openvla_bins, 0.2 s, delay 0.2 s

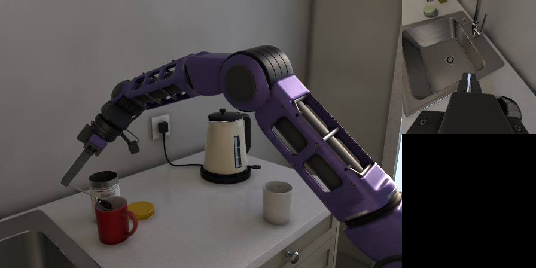R -315 106 824, -62 78 9, -19 -27 95, 8. Camera 503, -2 -96 -29

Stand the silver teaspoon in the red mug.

140 124 129 122 121 155 0
